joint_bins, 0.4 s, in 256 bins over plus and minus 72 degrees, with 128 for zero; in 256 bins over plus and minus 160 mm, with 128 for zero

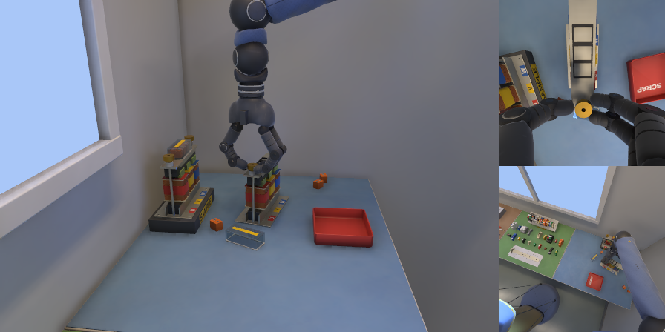R joints 94 61 -114 90 -69 2 -49, 749 -557 994, 0 0 -100, -98 20 0, 23, tips 0 -23 159, 15 22 160, -15 22 160. Torso joints 893. Base. Camera 562 317 1322, 20 -92 -34, -98 -21 -1

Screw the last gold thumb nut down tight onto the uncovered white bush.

133 127 120 129 132 130 54 38 128 128 128 128 128 128 128 128 128 128 128 128 128
